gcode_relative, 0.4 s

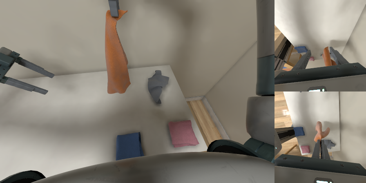R 541 6 1354, 0 0 -100, 96 -28 0, 5. L 488 351 1113, 1 -57 -82, 100 1 0, 85. Base. Head -8 55. Camera 125 -7 1490, 57 -8 -82, -14 -99 0

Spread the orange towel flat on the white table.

T1 G91 G1 X1.0 Y-0.3 Z-0.7 A0.0 B0.0 C0.0 S0.0
T2 G91 G1 X1.1 Y-0.4 Z-0.6
